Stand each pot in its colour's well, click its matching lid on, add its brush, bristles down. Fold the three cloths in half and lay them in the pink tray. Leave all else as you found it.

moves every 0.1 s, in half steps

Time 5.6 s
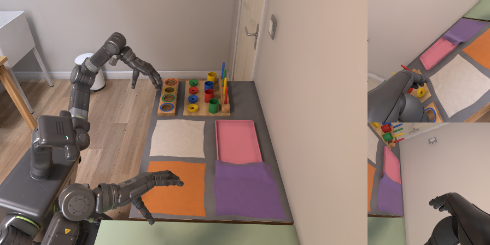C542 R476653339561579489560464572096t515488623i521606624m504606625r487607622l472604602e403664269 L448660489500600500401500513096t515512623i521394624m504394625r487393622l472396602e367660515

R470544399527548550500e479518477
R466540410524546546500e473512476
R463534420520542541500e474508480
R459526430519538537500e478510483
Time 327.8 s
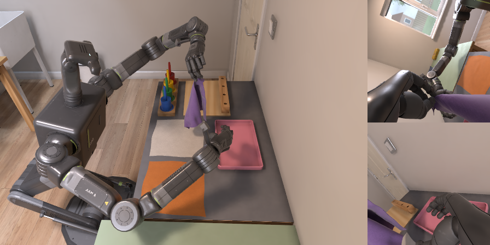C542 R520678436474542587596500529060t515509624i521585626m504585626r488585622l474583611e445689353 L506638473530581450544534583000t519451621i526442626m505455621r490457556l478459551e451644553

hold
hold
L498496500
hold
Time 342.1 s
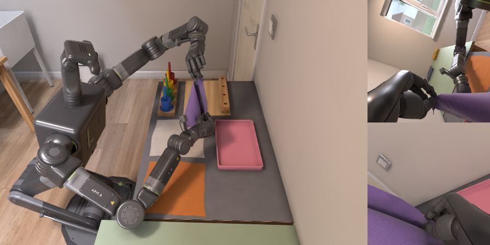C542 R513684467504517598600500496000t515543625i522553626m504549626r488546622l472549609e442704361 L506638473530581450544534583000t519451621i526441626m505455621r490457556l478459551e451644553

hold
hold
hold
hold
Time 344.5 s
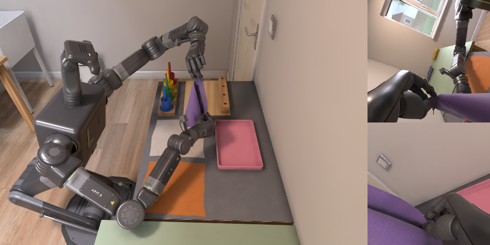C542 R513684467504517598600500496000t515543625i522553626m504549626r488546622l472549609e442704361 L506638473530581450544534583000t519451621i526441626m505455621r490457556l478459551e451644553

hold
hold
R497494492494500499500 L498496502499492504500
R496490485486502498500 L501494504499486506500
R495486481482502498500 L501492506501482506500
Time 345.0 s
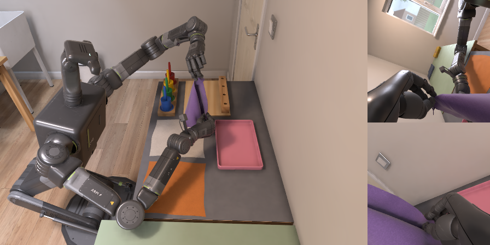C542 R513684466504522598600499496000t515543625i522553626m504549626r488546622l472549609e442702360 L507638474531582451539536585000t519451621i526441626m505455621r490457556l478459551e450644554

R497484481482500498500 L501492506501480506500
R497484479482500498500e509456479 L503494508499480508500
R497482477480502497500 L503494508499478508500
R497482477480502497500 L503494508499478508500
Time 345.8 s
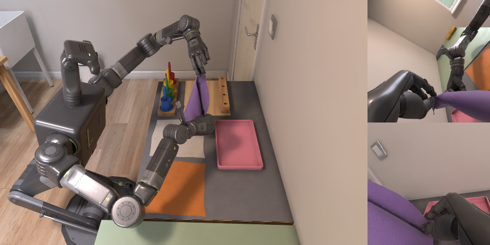C542 R512678457507549587600494495000t515544625i522553626m504549626r488546622l472549609e445685353 L509637479535585462505539592000t520451621i526441626m505455621r490457556l478459551e444643560

R497474475476502497500 L503498506499474510500
R497474475474502496500 L503498506501474510500
R497472477474502496500 L505498507501472510500e485484506
R497472477474502496500 L505500507499472510500
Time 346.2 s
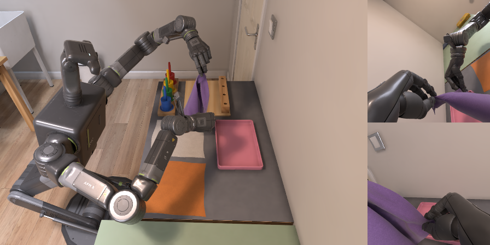C542 R512673451510564576599491495000t515544625i522553626m505549626r488546622l472549609e447675352 L511637481535588468484539591000t520451621i526441626m505455621r490457556l478459551e441641562

R497472479474502496500 L503500506499472510500
R497470479474502498500 L505502507499472510500
R497468481474500498500 L505502507499472510500
R497468481474500496500e503448506 L505502505499470510500
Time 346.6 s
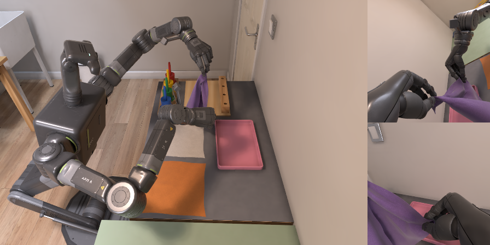C542 R512669447512576564599488496000t515544625i522553626m505550626r488546622l472549609e448665352 L512638483534590474465538585000t520450621i526441626m505455622r490457556l478459551e438639563

R499468482474502496500 L504504503501470510500
R499468482474502496500 L504504501501472510500e492482497
R498468484474502496500 L504504501499474510500
R498468486474502496500 L504506501499474510500
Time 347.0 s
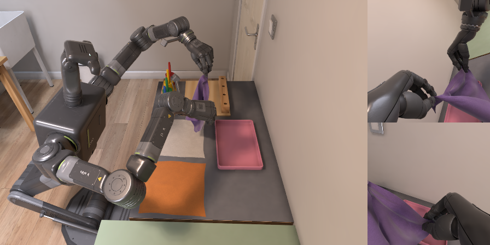C542 R513662443515587547599485498000t515544624i522553627m505550626r488546622l472549609e448654355 L514640484532593481443535574000t520450621i526441626m505455622r490457556l478459551e436635563

R498468486476502497500 L504506501501472510500
R498468488476502497500 L504506501501472508500i494520492
R498470488476502497500 L502504498501474508500
R497470490476502497500 L502506498499476508500e500478488
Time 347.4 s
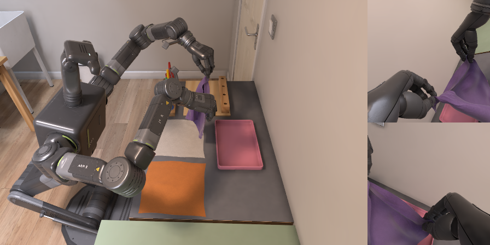C542 R513656440517594530598482499000t516544624i522553627m505550626r488546622l472549609e448646359 L515642484528595486427531561000t520450621i527441626m505455622r490457556l478459551e436632561

R499470490478502497500 L503506496499476508500t499479488
R499472492480500497500 L503506496501476508500
R499474492480500497500 L503506496501478508500
R499474492480502497500 L505506497501480508500
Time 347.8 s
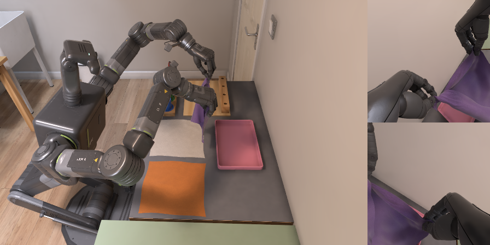C542 R513651438519597515598481502000t516544624i522553627m505550626r488546622l472549609e448639363 L516644484524596490416526547000t520450621i527441626m505455622r490457556l478459551e436628558

R499474492480502497500 L503506496499480508500
R499476494482502498500 L503504496499480506500
R499478494484502498500 L501504496501482506500
hold
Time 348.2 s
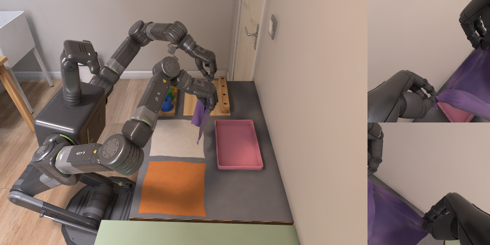C542 R513647437520598504598480503000t516544624i522554627m505550626r488546622l472549609e447634368 L517645483521597492409522536000t520450621i527441626m505455622r490457556l478459551e438625555

R499494494
hold
hold
hold
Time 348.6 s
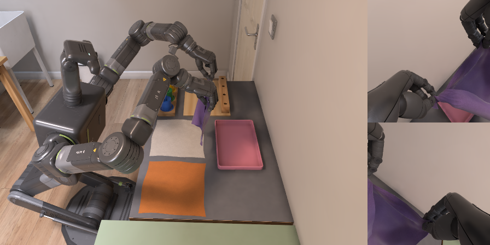C542 R513646437520598501598479503000t516544624i522554627m505550626r488546622l472549609e447633369 L517645483520598492408521534000t520450621i527441626m505455622r490457556l478459551e438625555

hold
hold
hold
hold
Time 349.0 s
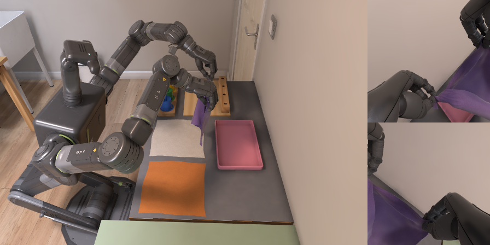C542 R513646437521598501598479503000t516544624i522554627m505550626r488546622l472549609e447633369 L517645483520598492408521534000t520450621i527441626m505455622r490457556l478459551e438625555

hold
hold
hold
hold
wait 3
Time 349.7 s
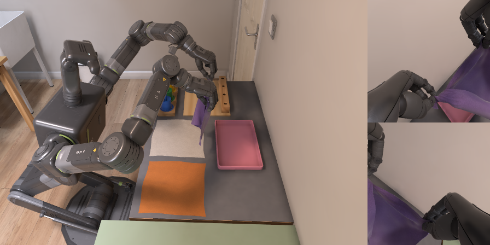C542 R513646437521598501598479503000t516545624i522554627m505550626r488546622l472549609e447633369 L517645483520598492408521534000t520450621i527441626m505455622r490457556l478459551e438625555

R497488495496502497500 L498504502494500503500
R496480497494504497500 L500510502487502506500
R496474499492504497500 L500514502483502508500
R496474499490504497500 L500516500481502507500
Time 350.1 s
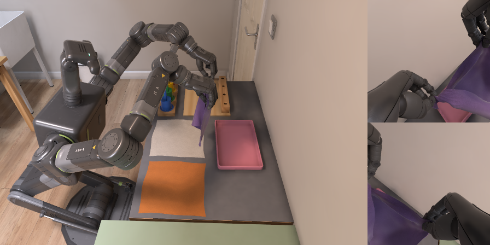C542 R513643437522598497598478502000t516545624i522554627m505550626r488546622l472549609e447631371 L517647483516597484408521532000t520450621i527441626m505455622r490457556l478459551e438628557

R496470499490506497500 L498518498479504509500e500522514
R496468499490506497500 L499520496479504509500
R498468502490506497500e490472527 L499518496477502509500
R497466506490506497500 L499520492474504511500
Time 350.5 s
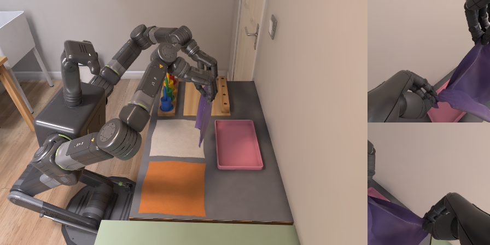C542 R513637437523597488597476500000t516545624i522554627m505550626r488546622l472549609e445626376 L517651481510594468407520531000t520450621i527441626m505455622r490457556l478459551e438632560

R497466508488506496500 L499520492474504511500
R497466510488506496500 L499522490474504511500
R497466510488506496500 L498520488474504511500
R497466510488506496500 L496520485474504511500
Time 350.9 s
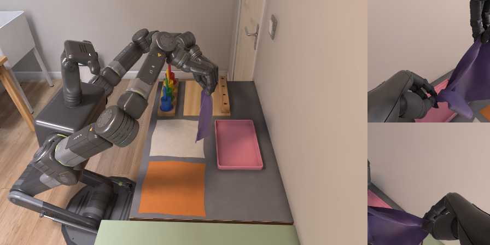C542 R513631440525595479597474498000t516545624i522554627m505550626r488546622l472549609e443621384 L517655478501587451406518530000t520450621i527441626m505455622r490457556l478459551e439639563

R498470512488506496500 L496518485474502511500
R498470514489506494500e486476544 L498518484474502511500
R498472516489506494500e480474544 L498518484474504511500
R498472516491504495500e483478546 L496516483477504509500
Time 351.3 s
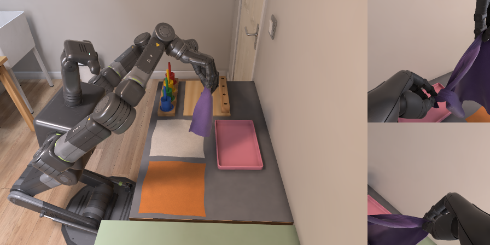C542 R513625443526592470596472496000t516545624i522554627m505550626r488546622l472549609e440616393 L516658474494576435405516528000t520450621i527441626m505455622r490457556l478459551e440644564

R500476516492504497500e486488544 L496514483479504509500
R500478514492504497500 L497512481479504509500
R498480512492504497500 L497510481481502507500
R496482512492504497500 L496510483485502506500i493519492
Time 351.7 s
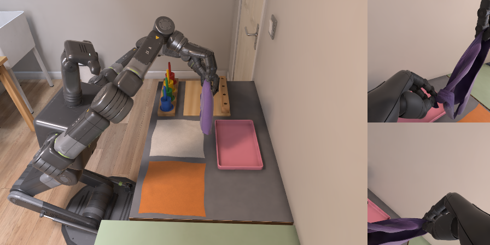C542 R513622446526590464595470496000t516545624i522554627m505550626r488546622l472549609e438614402 L516660471488566425405515528000t520450621i527441626m505455621r490457556l478459551e441649565

L497506490491502505500t498490494i494512495m500499499r500501502l501500501
R496490501 Lt496510501i496500498m501486503r500501504l501501503
Lt496524503i498492499m501477504r500502508l501503506
Lt494528504i499492499m501477504l501502507
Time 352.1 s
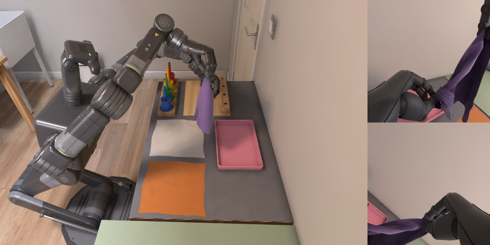C542 R513620447527588461595469495000t516545624i522554627m505550626r488546622l472549609e437613404 L516661469486561422405513528002t519457621i524438625m506443624r490459560l478460554e442650565

Lt496522503m501485502r500501505
Lt499508501m500495500l500500502
Lt500501500r500500502l500500501
L498496500t500501500i500498500m500499500r500500501
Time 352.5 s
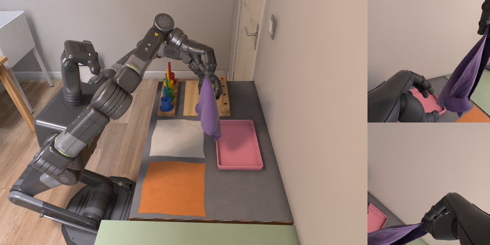C542 R513620447527588461595469495000t516545624i522554627m505550626r488546622l472549609e437613404 L516661469486561422405513528033t515477624i524430625m506429625r490460565l479461559e442651565

L497492504t500506500i500493500m500494500
L499488510t500503500i500497500m500497500
L501480520t500507500i500494500m500494500
L502474527t500502500i500498500m500498500e493496505
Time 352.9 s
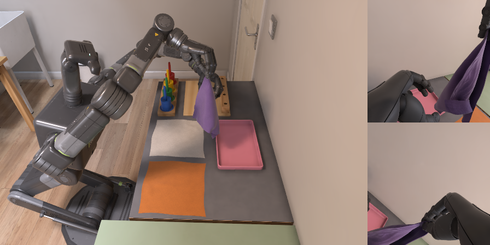C542 R513620447527588462595469495000t516545624i522554627m505550626r488546622l472549609e437613404 L516659472486561422405513528042t515481624i524425625m506425625r490460566l479461560e441651565

L502472529t500507500i500493500m500493500e491494507
L502474529t500502500i500498500m500498500e493496505
L503480523t500507500i500494500m500494500
L500482514t500510500i500490500m500490500
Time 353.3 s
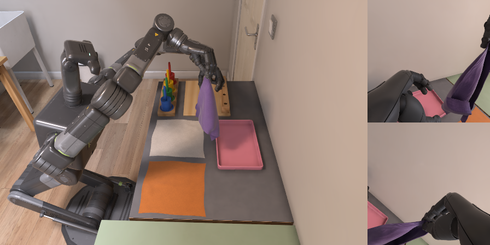C542 R513620447527588462595469495000t516545624i522554627m505550626r488546622l472549609e437613404 L517655478486561422405513528051t515486624i524420625m506420625r490460566l479461560e439650566

L499490506t500512500i500489500m500489500
Lt500508500m500492500
Li500497500
hold
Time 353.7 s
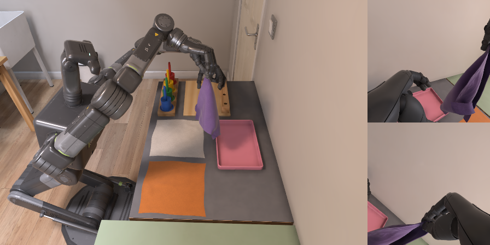C542 R513620447527588462595469495000t516545624i522554627m505550626r488546622l472549609e437613404 L518654479486561422405514528075t515498624i524409625m506408625r490460566l479461560e439650566

hold
hold
hold
hold
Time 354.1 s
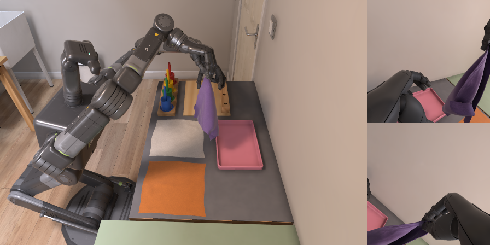C542 R513620447527588462595469495000t516545624i522554627m505550626r488546622l472549609e437613404 L518654479486561422405514528075t515499624i524408625m506408625r490460566l479461560e439650566

hold
hold
hold
hold
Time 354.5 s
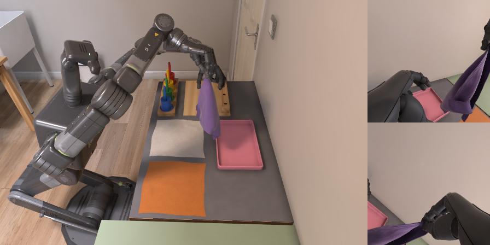C542 R513620447527588462595469495000t516545624i522554627m505550626r488546622l472549609e437613404 L518654479486561422405514528075t515499624i524408625m506408625r490460566l479461560e439650566

hold
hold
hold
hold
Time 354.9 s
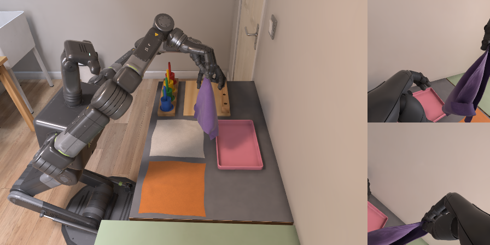C542 R513620447527588462595469495000t516545624i522554627m505550626r488546622l472549609e437613404 L518654479486561422405514528075t515499624i524408625m506408625r490460566l479461560e439650566

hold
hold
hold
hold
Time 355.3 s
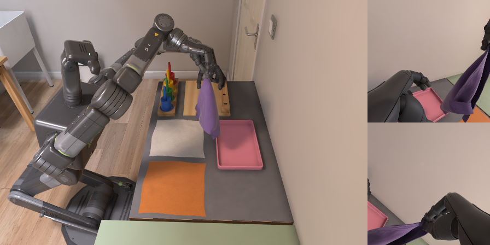C542 R513620447527588462595469495000t516545624i522554627m505550626r488546622l472549609e437613404 L518654479486561422405514528075t515499624i524408625m506408625r490460566l479461560e439650566

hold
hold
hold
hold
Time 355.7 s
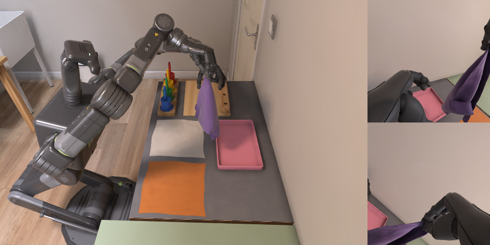C542 R513620447527588462595469495000t516545624i522554627m505550626r488546622l472549609e437613404 L518654479486561422405514528075t515499624i524408625m506408625r490460566l479461560e439650566

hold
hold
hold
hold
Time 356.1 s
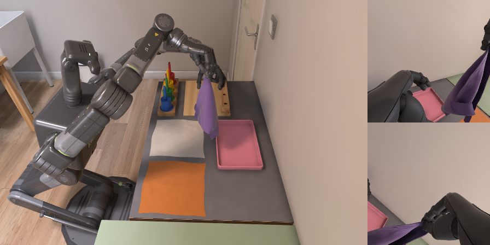C542 R513620447527588462595469495000t516545624i522554627m505550626r488546622l472549609e437613404 L518654479486561422405514528075t515499624i524408625m506408625r490460566l479461560e439650566

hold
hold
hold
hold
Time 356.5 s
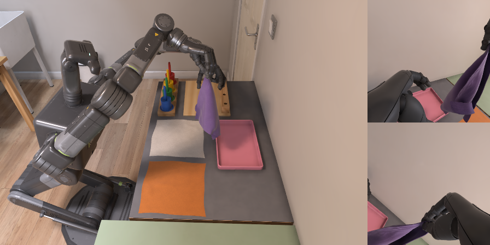C542 R513620447527588462595469495000t516545624i522554627m505550626r488546622l472549609e437613404 L518654479486561422405514528075t515499624i524408625m506408625r490460566l479461560e439650566

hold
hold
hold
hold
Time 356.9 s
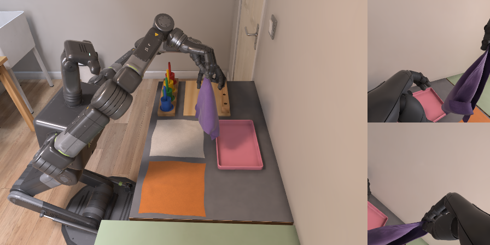C542 R513620447527588462595469495000t516545624i522554627m505550626r488546622l472549609e437613404 L518654479486561422405514528075t515499624i524408625m506408625r490460566l479461560e439650566

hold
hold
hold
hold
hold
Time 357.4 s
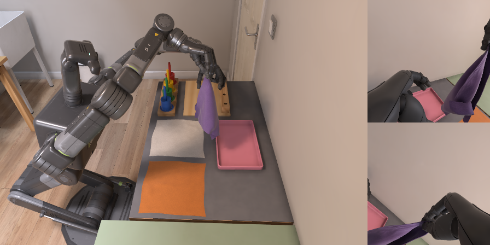C542 R513620447527588462595469495000t516545624i522554627m505550626r488546622l472549609e437613404 L518654479486561422405514528075t515499624i524408625m506408625r490460566l479461560e439650566

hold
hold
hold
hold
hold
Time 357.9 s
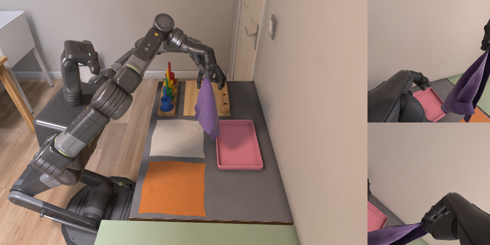C542 R513620447527588462595469495000t516545624i522554627m505550626r488546622l472549609e437613404 L518654479486561422405514528075t515499624i524408625m506408625r490460566l479461560e439650566

L497496495498502502500t500497500i500501500m500501500
L497494494495504503500t501491501i499504501m500504500r500500498l500500499
L495492489493506505500t500496500i500504500r501500500l501500500
L495492489493508507500t500492500i500505500m500504500r500500499l500500499
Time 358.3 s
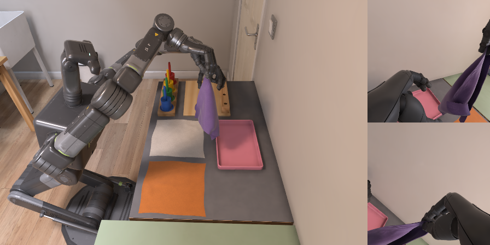C542 R513620447527588462595469495000t516545624i522554627m505550626r488546622l472549609e437613404 L517653478481558420405512531066t515493625i524412626m506411625r491460565l479461559e440650566

L496492487493510507500t500501499i500499499m500502500r500500501l500500501
L496492487493510507500t500497500i500503500m500505500
L496492487491508509500t500501500i500501500m500502500
L494490487491508509500t500491500i500505500m500504500r500500499l500500499
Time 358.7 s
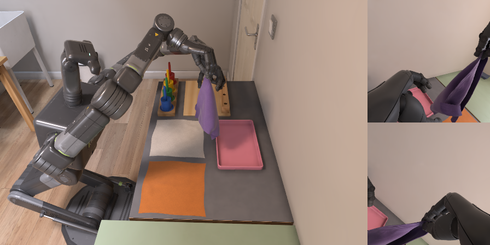C542 R513620447527588462595469495000t516545624i522554627m505550626r488546622l472549609e437613404 L516651475473551419407508536061t515490625i524414625m506415625r490460566l478461560e443651564

L495490489493510507500t500499500i500502500m500502500r499500500l501500500
L495490489493510507500t500496500i500505500m500505500r500500501
L496492487493508507500t500497500i500505500m500505500r500500501
L496492487493508509500i500505500m500505500e518518486
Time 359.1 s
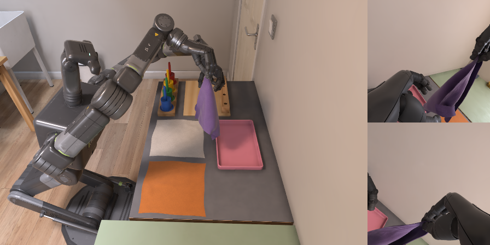C542 R513620447527588462595469495000t516545624i522554627m505550626r488546622l472549609e437613404 L516650474465546418409505541051t515486625i524419625m506420625r490460566l479461560e446652561

L496490487491510509500t500496500i500505500m500505500
L494494487491510509500t500496500i500505500m500505500
L494492487493508507500t500496500i500505500m500505500e514516488
L496490487493508507500t500496500i500505500m500505500e518518484
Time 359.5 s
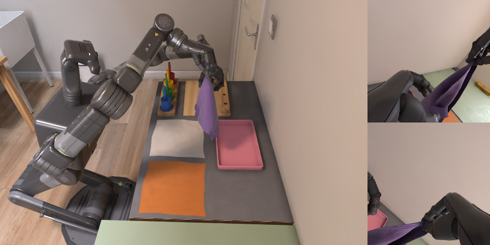C542 R513620447527588462595469495000t516545624i522554627m505550626r488546622l472549609e437613404 L515648471457539418412503547040t515481625i524426625m506426625r490460566l479461560e449656559

L496492487493510509500t500496500i500505500m500505500e519518482
L496494487493510509500t500496500i500505500m500505500e519516482
L495494489493506505500t500496500m500503500e514514488
R496498497 L495496493495504503500t500493499i500504499m500503499r500500499l500500499e509512491
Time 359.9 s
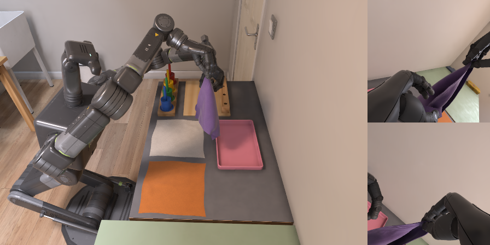C542 R513620447527588462595469495000t516545624i522554627m505550626r488546622l472549609e437614405 L514647469450532419415500553030t515476625i524432625m506432625r490460566l479461560e452659556

Lt501487497i499507499m500507498r500500497l500500497
Lt500499500i500500501m500499500r500500499l500499500
Li500498501m500498501r500500501l500500501
hold
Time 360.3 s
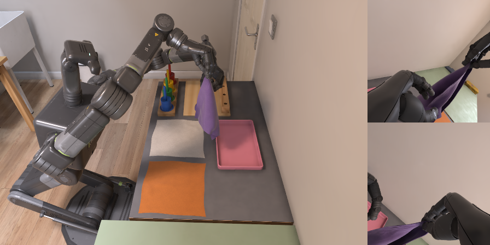C542 R513620447527588462595469495000t516545624i522554627m505550626r488546622l472549609e437613404 L514647469449531419415500553024t515472624i523433626m506433625r490460566l479461559e453660555

hold
hold
hold
hold
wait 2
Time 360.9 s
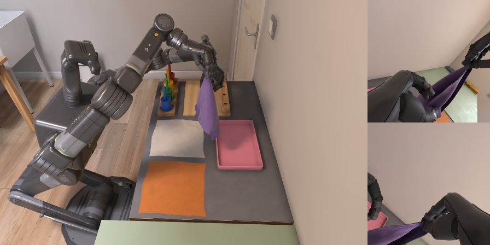C542 R513620447527588462595469495000t516545624i522554627m505550626r488546622l472549609e437613404 L514647469449531419415500553025t515473624i523433626m506433625r490460566l479461560e453660555

hold
hold
hold
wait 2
Le500490500
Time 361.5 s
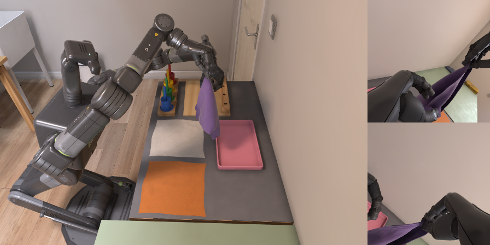C542 R513620447527588462595469495000t516545624i522554627m505550626r488546622l472549609e437613404 L514647469449531419415500553025t515473624i523433626m506433625r490460566l479461560e453660555

Le494476503
Le496472501
L496496497e494468501
Le496472499
